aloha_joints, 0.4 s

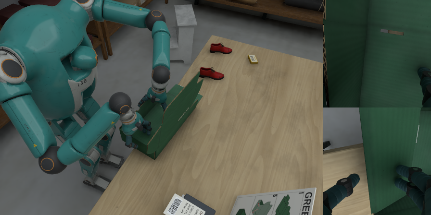R joints 46 34 -23 113 51 -111 -24, 452 -153 883, 16 14 -98, 24 96 17, 56, tips 0 -36 146, 12 37 147, -12 36 147. L joints 86 35 -81 88 -90 82 61, 432 46 830, -16 1 -99, 97 -15 -16, 126, tips 0 74 146, 12 -74 147, -12 -75 146. Torso joints 472. Base. Camera 721 -621 1674, -23 62 -75, 94 34 -1
[1.503, 0.608, -1.408, 1.528, -1.569, 1.428, 1.060, 1.00, 0.000, 0.074, 0.146, 0.012, -0.074, 0.147, -0.012, -0.075, 0.146, 0.808, 0.593, -0.398, 1.970, 0.886, -1.937, -0.417, 0.44, 0.000, -0.036, 0.146, 0.012, 0.037, 0.147, -0.012, 0.036, 0.147, 0.472, 0.000, 0.000, 0.000]

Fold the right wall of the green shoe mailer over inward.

[1.496, 0.592, -1.413, 1.485, -1.547, 1.443, 1.034, 1.00, 0.000, 0.075, 0.145, 0.012, -0.073, 0.147, -0.012, -0.074, 0.146, 0.886, 0.645, -0.564, 1.913, 0.916, -1.865, -0.343, 0.35, 0.000, -0.032, 0.146, 0.012, 0.029, 0.147, -0.012, 0.027, 0.147, 0.471, 0.000, 0.000, 0.000]
